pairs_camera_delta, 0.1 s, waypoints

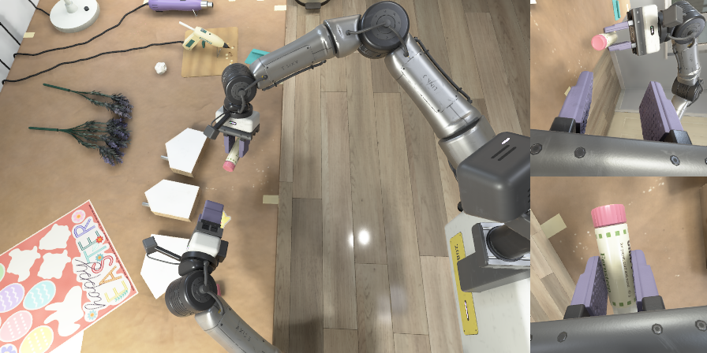R -71 -73 939, -7 78 62, -93 -28 25, 27. L -116 82 788, 11 -77 62, 35 -56 -75, 50. Camera 1676, -8 -41 -91

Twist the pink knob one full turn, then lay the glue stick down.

R: position x=-26 y=+43 z=-69 rotation rx=-9.3 ry=-5.3 rz=-11.0 grip=-3 | L: position x=+1 y=-12 z=+9 rotation rx=+0.6 ry=-3.9 rz=+3.2
